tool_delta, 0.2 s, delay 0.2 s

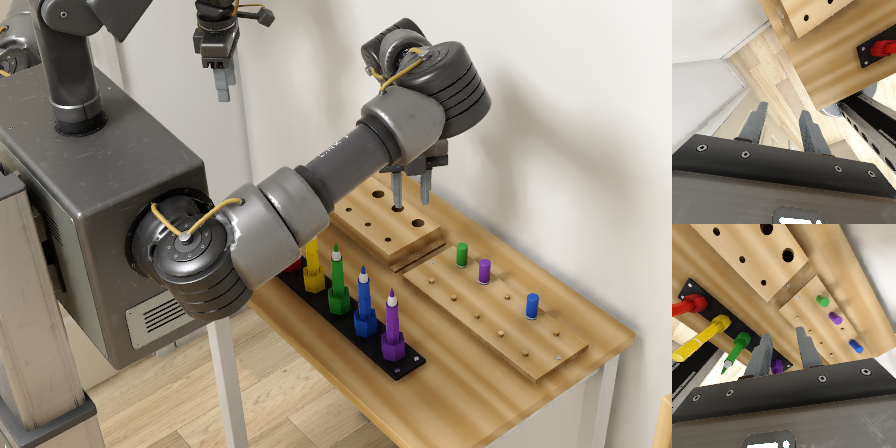R 71 1140 1448, 0 100 0, 99 0 14, 34. L -248 1085 1719, 1 100 0, -11 0 -99, 45. Base. Camera 1316, -3 64 77, 100 5 0

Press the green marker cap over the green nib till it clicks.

R500576573499500500500 L500500500 B500500500
